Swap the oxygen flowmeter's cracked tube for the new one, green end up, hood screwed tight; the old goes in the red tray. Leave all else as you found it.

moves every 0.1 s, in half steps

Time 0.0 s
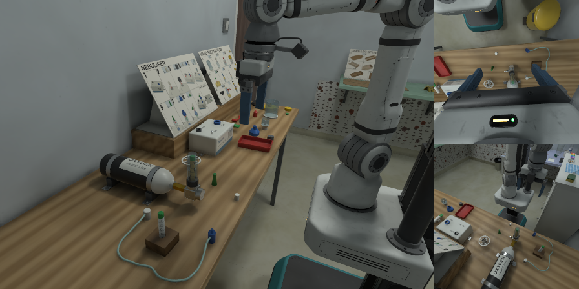C527 R523560396500600499459500409110e611495423

R500500500500500500460
R493504502500524500500
R479512506500560500500
R461524512500584500500
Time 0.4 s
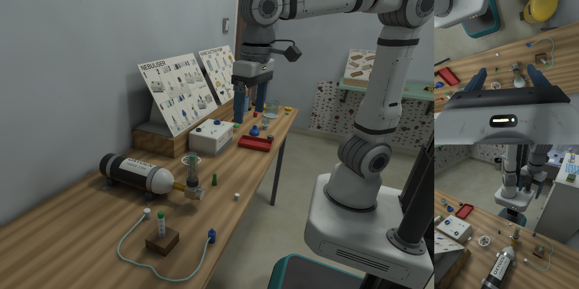C527 R520561397500600499435500424087e610495422

R445534517500590500500
R434540520502592501500
R429544523502592501500
R425548522499592502500
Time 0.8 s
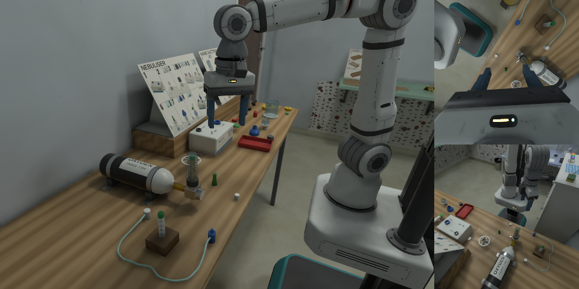C527 R506570402501600500402501481070e597497420

R424548524499592502500
R424546524501592502500
R427546522501592502500
R436550519499590502500
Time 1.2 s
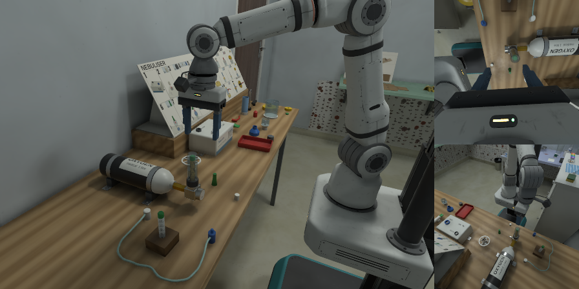C527 R490580406500600500411500546070e581501419

R449552516499590502500
R470546510501590502500
R488532505501586502500
R498518501499564502500
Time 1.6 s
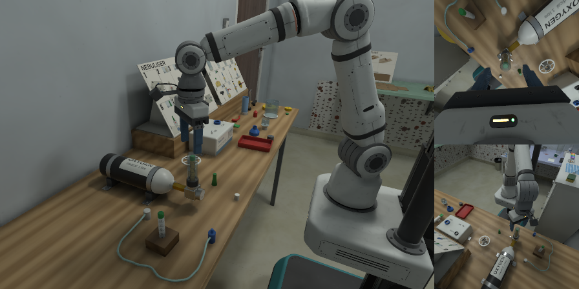C527 R485588408500600500450500587070e573504419

R500510500500536500500
R500506500500514500500
hold
hold
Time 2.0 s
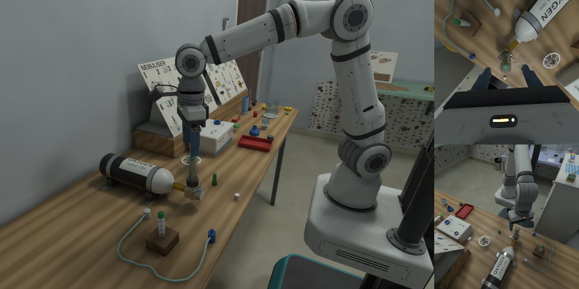C527 R484590408500600500465500594070e573504419

hold
hold
R504518499500502500500
R509540498500504500480
R507562498
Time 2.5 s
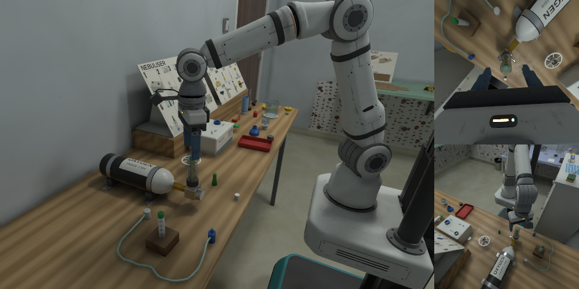C527 R485594408500600500466500594070e572504419

R502572499
R500562500
R500544500
R502520501
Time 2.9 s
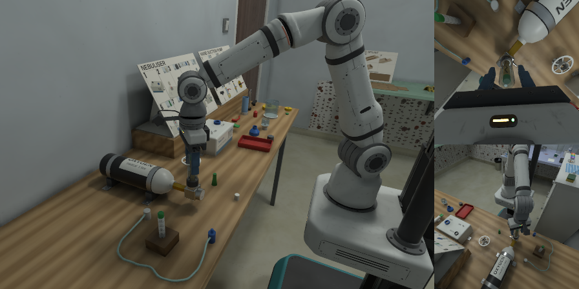C527 R486606408500600500466500594050e568506418

R500506500
hold
R500500500500500500460
R500500500500500500460
R500500500500500500460
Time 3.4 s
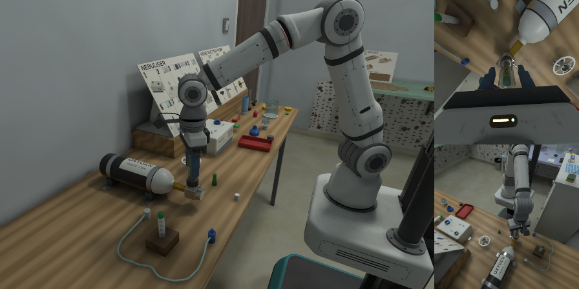C527 R486607408500600500466500594050e568507418

R500498500500500500460
R500498500500500500463
hold
hold
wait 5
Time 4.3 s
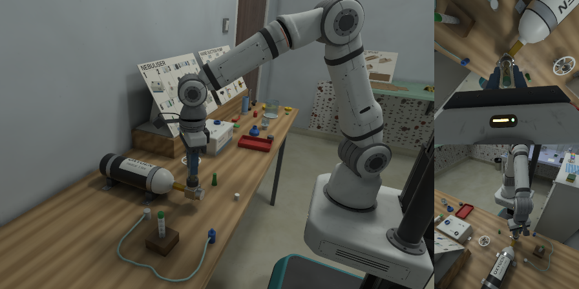C527 R486607408500600500466500594028e568507418

R500498500500454500500
R500496500500408500500
R500496500500386500500
R500496500501384498500
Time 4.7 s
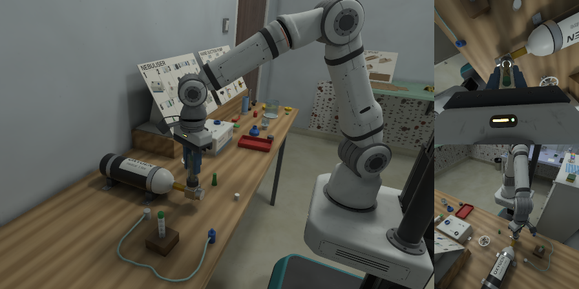C527 R486607408500600500424500565028e568507418

R500496500501384498500
R500496500501386498500
R500496500502386499500
R500496500502386499500
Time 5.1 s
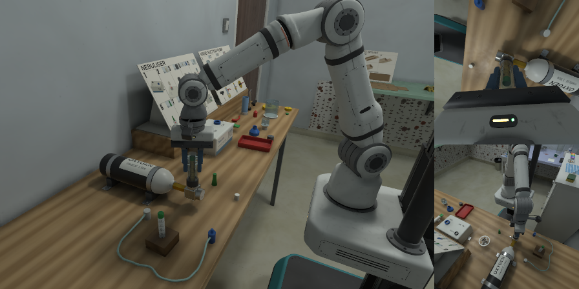C527 R486607408500600500401500487028e568507418

R500496500502386499500
R500496500502384499500
R498496499502384499500
R498496499502386499500
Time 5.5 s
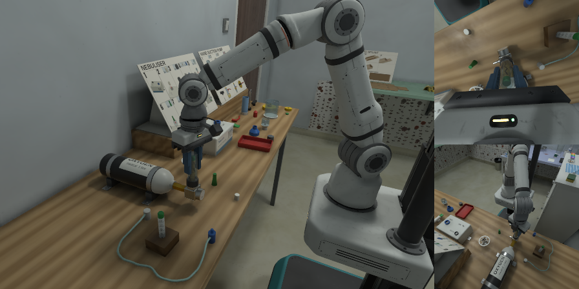C527 R486607408500600499443499418028e568506418

R498496499502386501500
R498496499502386501500
R498496499502384501500
R498496499502384501500
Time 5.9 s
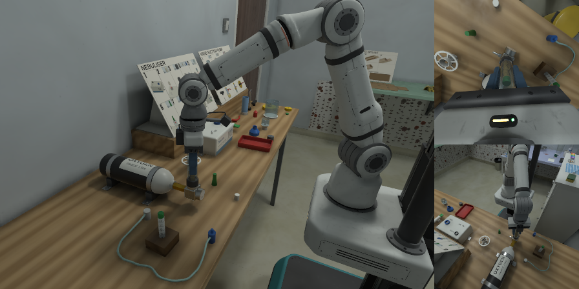C527 R486607408500600499523499403028e568506418

R498496499502386501500
R498496499502386501500
R499496498502386501500
R499496498502386501500
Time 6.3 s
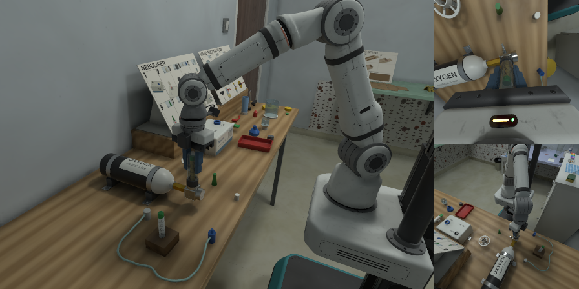C527 R486607408500600499587499451028e568507418

R499496498502384501500
R499496498502384501500
R499496498502386501500
R499496498502386501500
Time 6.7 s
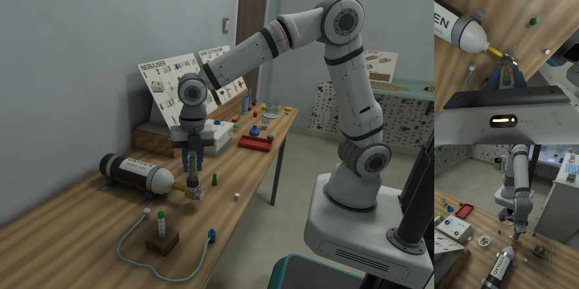C527 R486607408500600500595500532028e568507418

R501496498502386501500
R501496498500384500500
R501496498500386500500
R501496498500394500500
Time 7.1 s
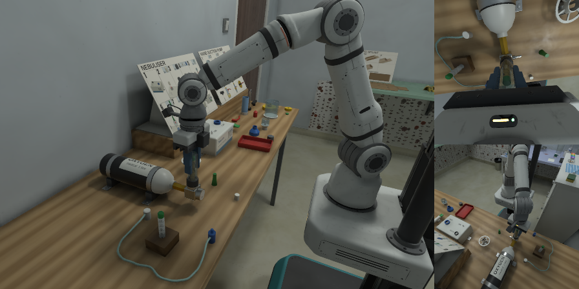C527 R486607408500600500540500592028e568507418

R501498498500432500500
R501498498500472500500
hold
hold
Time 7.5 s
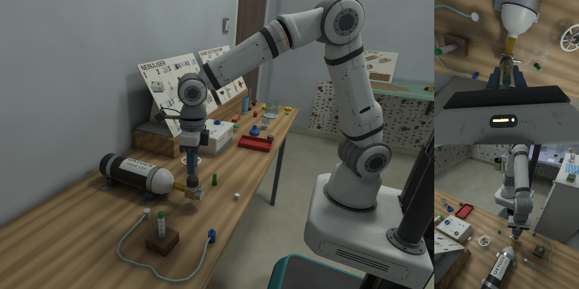C527 R486607408500600500510500600028e568507418

R501498498500502500512
hold
hold
hold
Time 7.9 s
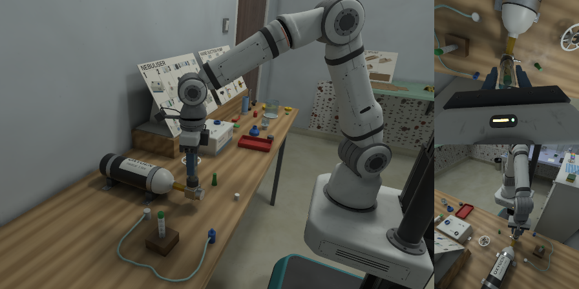C527 R486607408500600500510500599040e568507418

R501500502500508500500
R502500501500546500500
R500498500500588500500
R500500500500610500500
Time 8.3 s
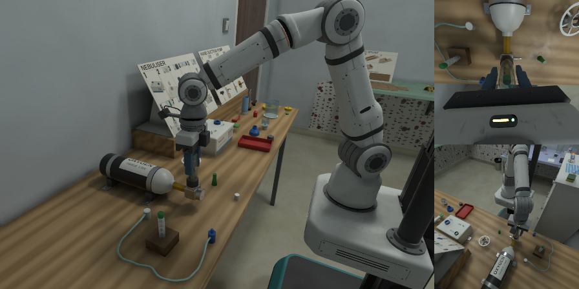C527 R486606408500600500541500591040e568506418

R500500500502614501500
R500500500502614501500
R500498500499614502500
R500500500499614502500
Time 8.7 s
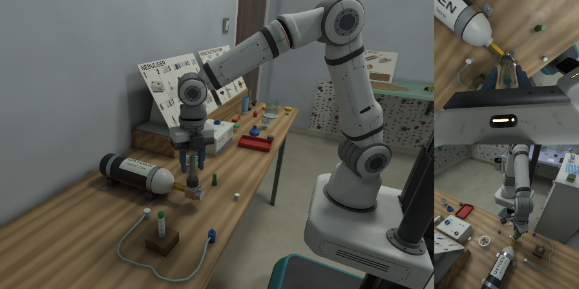C527 R486607408500600500595500531040e568506418

R500500500500614500500
R500500500500614500500
R500500500500616500500
R502498501500616500500
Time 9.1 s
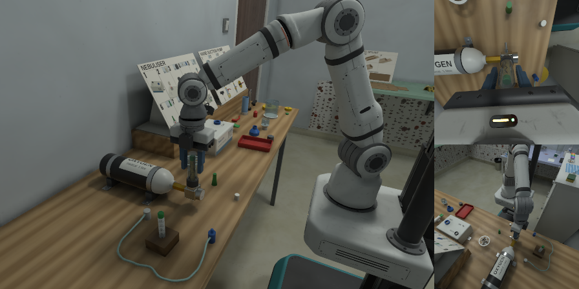C527 R486607408500600500587500451040e568507418

R500500500499614502500
R500500500499614502500
R500498500500614500500
R500498500500614500500
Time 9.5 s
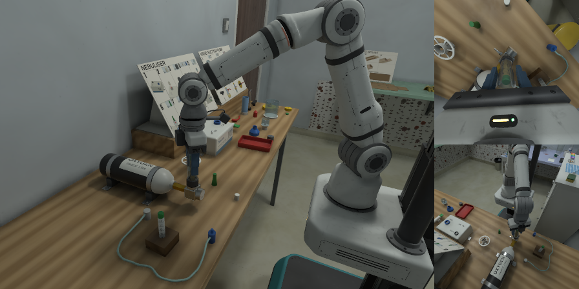C527 R486606408500600500522500402040e568507418

R500500500500614500500
R502500501499614502500
R500500500499614502500
R500500500499614502500
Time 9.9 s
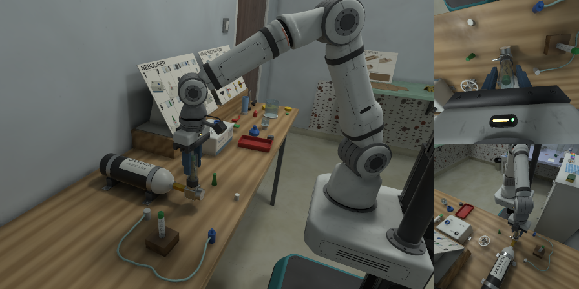C527 R486607408500600500443500418040e568506418

R500500500500614500500
R500500500500614500500
R500498500500606500500
R500498500499568502500
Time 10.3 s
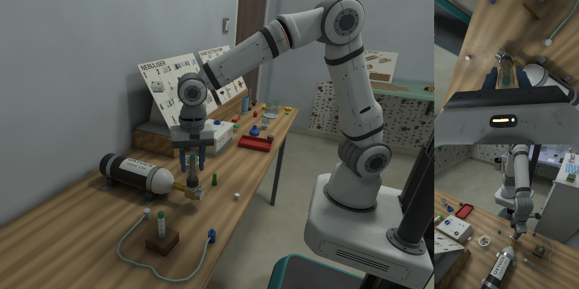C527 R486606408500600500401500485040e568507418

R500500500499526502500
R500500500500504500500
R500500500500500500460
hold
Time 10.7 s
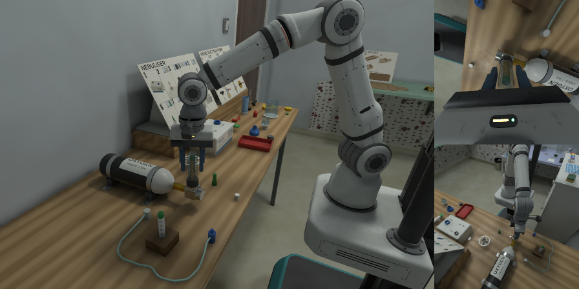C527 R486607408500600500400500497040e568507418

hold
hold
hold
hold
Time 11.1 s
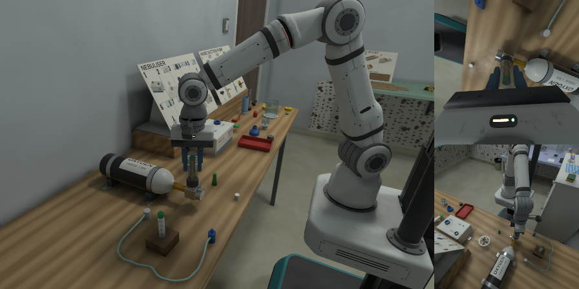C527 R486607408500600500400500497029e568506418

R500500500500492500500
R500500500500454500500
R500500500501412498500
R500498500501390498500
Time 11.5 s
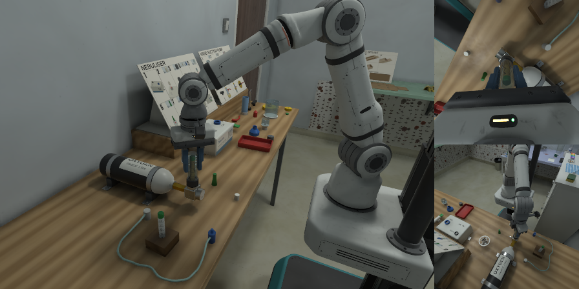C527 R486607408500600500410500456028e568506418

R500498500501386498500
R498498499501386498500
R498498499501386498500
R498498499501386498500
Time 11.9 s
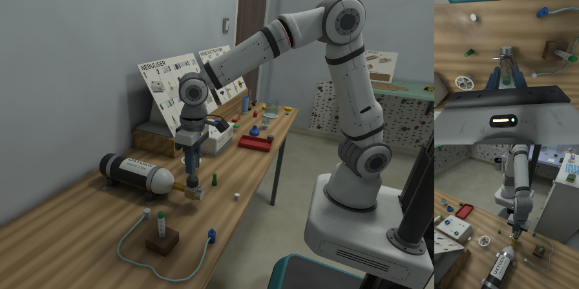C527 R486606408500600499472499404028e568506418

R498498499502386499500
R498498499502386499500
R498498499502386499500
R498498499502384499500
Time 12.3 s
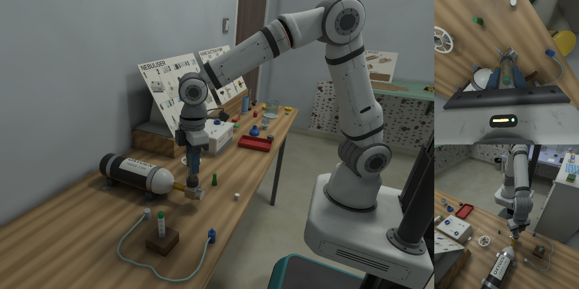C527 R486606408500600499552499415028e568506418

R498500499502384499500
R499500498502386499500
R499500498502386499500
R499500498502386501500
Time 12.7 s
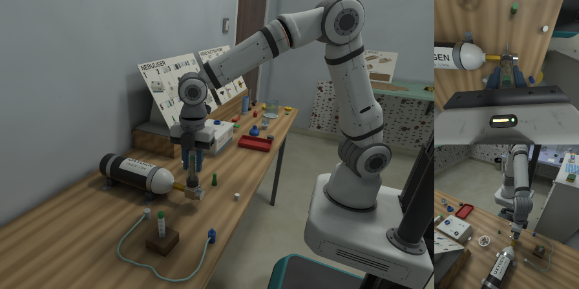C527 R486606408500600499596500471028e568506418

R499500498502386501500
R499500498502386501500
R499500498502386501500
R501500498502386501500
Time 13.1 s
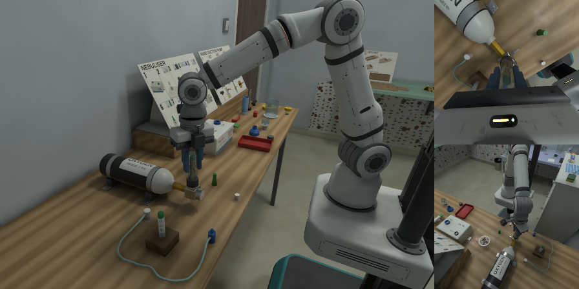C527 R486606408500600499586500551028e568507418

R501500498502386501500
R501500498502386501500
R501500498502392501500
R501500498502432501500
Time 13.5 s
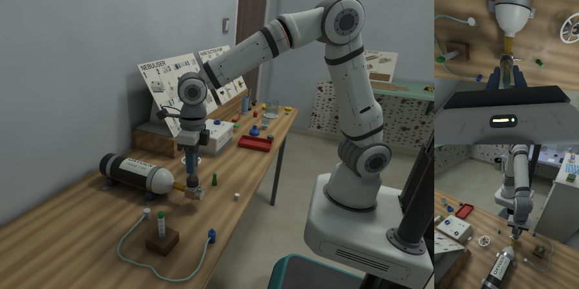C527 R486606408500600500515500599028e568506418

R501500498502474501500
hold
hold
R501500498502502501511
hold
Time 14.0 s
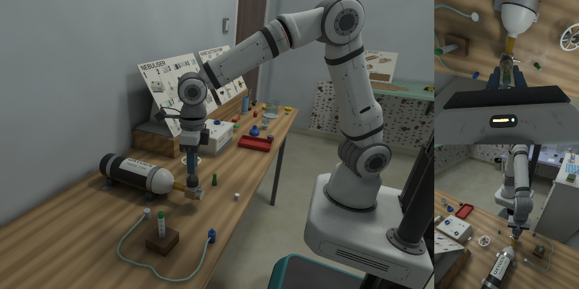C527 R486606408500600500510500599028e568507418

hold
hold
R499498502500508500500
R499498502500546500500
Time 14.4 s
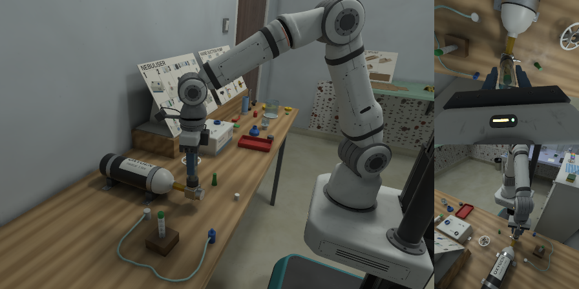C527 R486606408500600500512500599039e568507418

R499500502499588502500
R502500501499610502500
R500500500500614500500
R500500500500614500500
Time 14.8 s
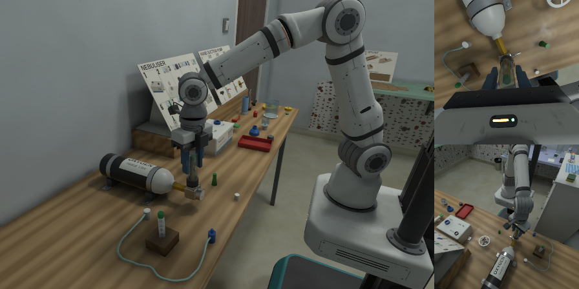C527 R486606408500600500574500567039e568506418

R500500500500614500500
R502498501500614500500
R500498500499614502500
R500500500499614502500
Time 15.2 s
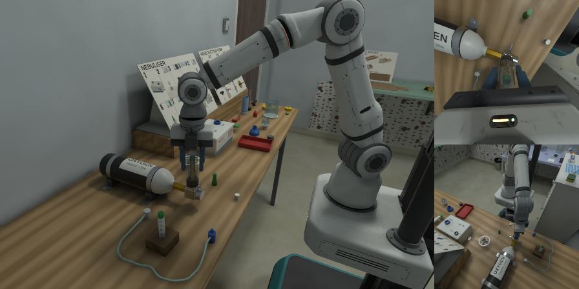C527 R486606408500600500600500490039e568506418

R500500500500614500500
R500500500500614500500
R500500500500614500500
R500500500500614500500
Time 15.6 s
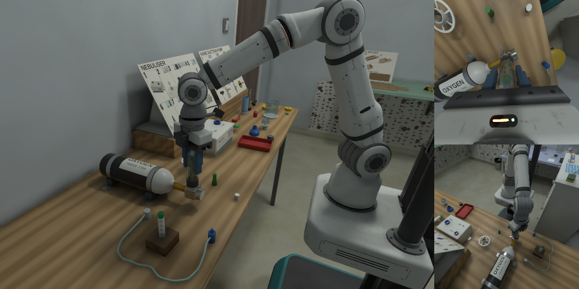C527 R486606408500600500568500426039e568506418

R500500500500614500500
R500500500500614500500
R500498500499614502500
R500498500499614502500
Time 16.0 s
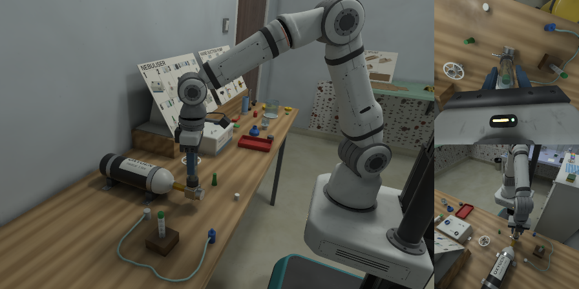C527 R486606408500600500491500400039e568506418

R500500500500614500500
R500500500500614500500
R500500500500614500500
R502500501499614502500
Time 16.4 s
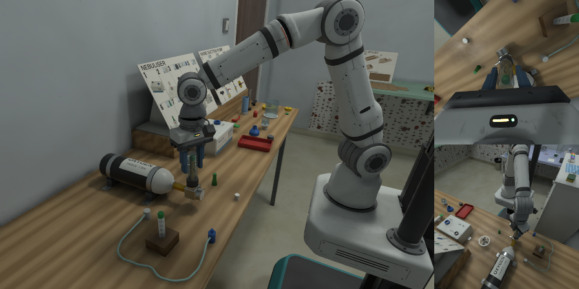C527 R486606408500600500415500448039e568507418

R500500500499608502500
R500500500500570500500
hold
hold
